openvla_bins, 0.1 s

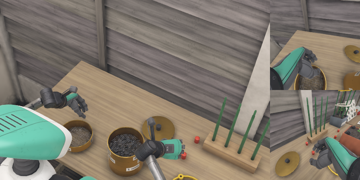R 139 212 1544, -2 8 100, 100 1 1, 30, tips 15 24 124, 21 69 125, 3 69 125, -13 70 122, -27 72 110. L -221 96 1683, 52 69 50, -3 60 -80, 30, tips 15 -24 125, 21 -69 125, 4 -69 125, -13 -70 121, -28 -72 109. Camera 1457, 2 -67 -74

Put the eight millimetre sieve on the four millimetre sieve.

128 128 128 128 128 128 80 128 128 128 128 128 128 128 128 128 128 128 128 128 128 128 117 130 138 127 125 124 80 128 128 128 128 128 128 128 128 128 128 128 128 128 128 128
